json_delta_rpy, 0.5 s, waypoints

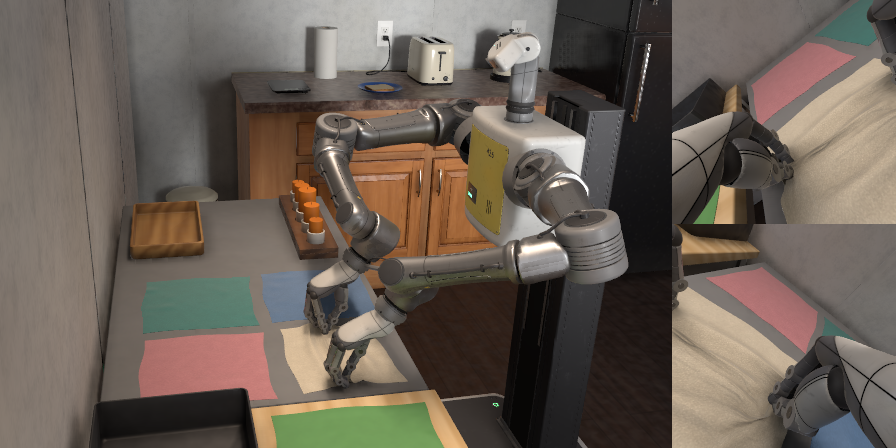R 546 196 16, 1 0 -100, 100 0 1, 0, tips 19 49 131, 27 55 136, 6 57 133, -11 51 132. L 536 389 16, 1 0 -100, -100 0 -1, 0, tips 21 -61 131, 26 -74 136, 6 -68 132, -11 -69 131. Base. Camera 862 1627 853, -21 -90 -38, -98 22 3

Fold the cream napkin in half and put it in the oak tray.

{"right": {"position": {"x": -0.2, "y": -0.2, "z": 9.8}, "rotation": {"roll": -0.1, "pitch": 0.1, "yaw": 0.1}, "thumb": {"thumb_x": 3.2, "thumb_y": 29.4, "thumb_z": -16.1}, "index": {"index_x": -8.6, "index_y": -24.8, "index_z": -13.0}, "middle": {"middle_x": 0.0, "middle_y": -7.1, "middle_z": -3.4}, "ring": {"ring_x": 0.0, "ring_y": 0.6, "ring_z": -0.1}}, "left": {"position": {"x": 0.6, "y": 0.2, "z": 11.9}, "rotation": {"roll": 0.0, "pitch": 0.1, "yaw": 0.0}, "thumb": {"thumb_x": 2.9, "thumb_y": -28.3, "thumb_z": -17.9}, "index": {"index_x": -3.5, "index_y": 24.3, "index_z": -8.2}, "middle": {"middle_x": 0.1, "middle_y": 2.8, "middle_z": -1.1}, "ring": {"ring_x": 0.0, "ring_y": 0.1, "ring_z": 0.0}}}
